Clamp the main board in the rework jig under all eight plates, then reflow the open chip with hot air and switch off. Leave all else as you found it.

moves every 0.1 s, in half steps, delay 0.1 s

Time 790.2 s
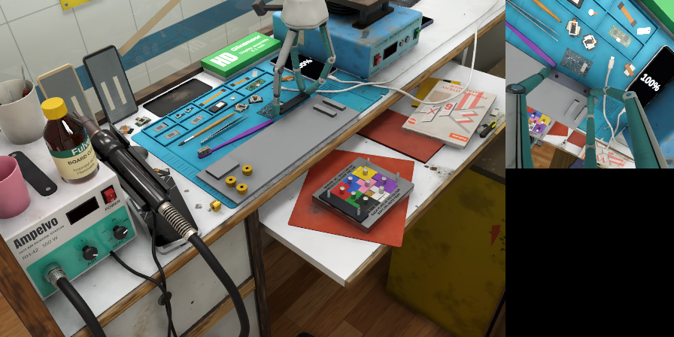C541 R516629461499600505565497576060t500408699i507504698m493507701e605567443

R575496491514500495500e565484515
R563502492
R544506496
R525508497502500499500
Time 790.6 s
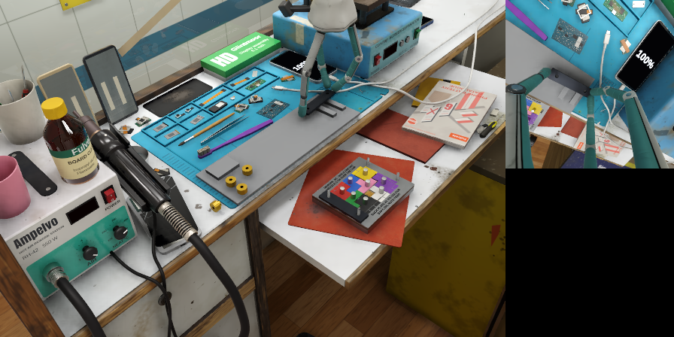C541 R528629460501599513565489575060t500408699i507504698m493507701e617563445

hold
R502502496
hold
hold
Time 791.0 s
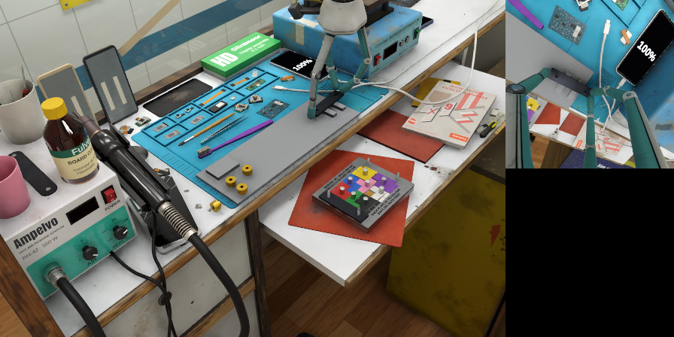C541 R531630460501599514565489575060t500408699i507504698m493507701e620564446

hold
hold
Rt500493498m500499500
Rt500491497m500499500
Rt500489496m500501500
